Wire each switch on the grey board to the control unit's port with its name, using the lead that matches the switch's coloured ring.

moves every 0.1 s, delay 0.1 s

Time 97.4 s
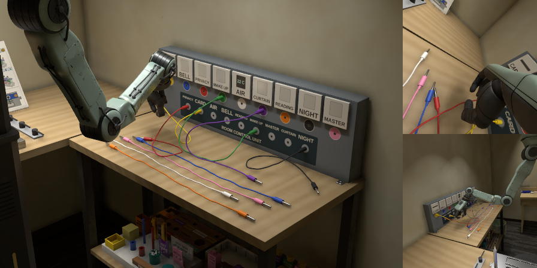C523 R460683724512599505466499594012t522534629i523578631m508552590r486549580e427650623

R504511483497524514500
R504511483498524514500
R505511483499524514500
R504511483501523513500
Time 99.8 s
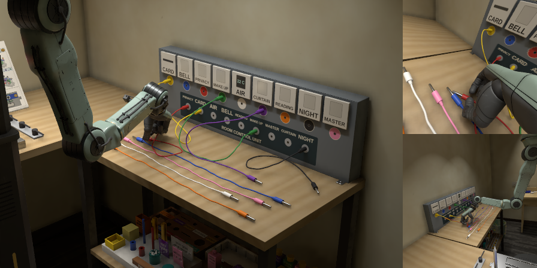C523 R453702713474596509532500595004t522539627i524573630m508552589r487549579e418658606

R507507497t500499501
R508505497i500501500
R507503497
R505502497
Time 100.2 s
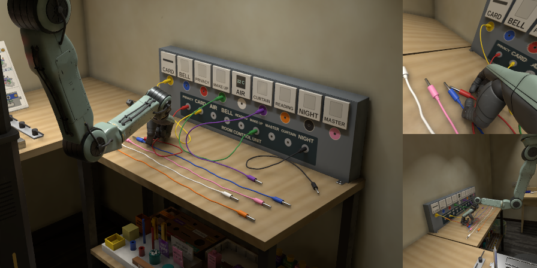C523 R456705712474596509532500595007t523538628i524575630m508552590r486549580e419658605

R503502498
hold
Rt499499501
hold
Rt498498501
R500502500
R501503499
hold
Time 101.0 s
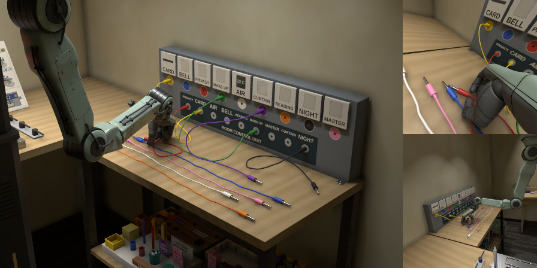C523 R457705712474596509532500595006t523538628i524575630m508552590r486549580e419658605

R501503499
Rt498498502
Ri500500501
hold
Rt499503501i500496501
Ri500495500
Rt499503500i500495500
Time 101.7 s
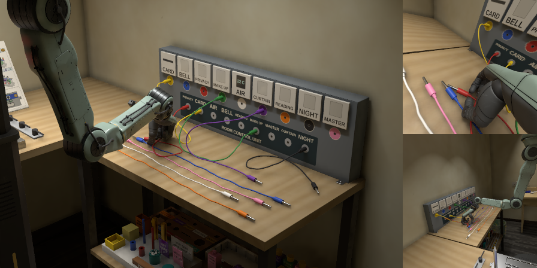C523 R458705711474596509532500595003t523540628i524572631m508552590r486549580e419658605

Rt500503500i501495500
Ri500495500
Rt499503500i500495500
Rt499503500i500495500
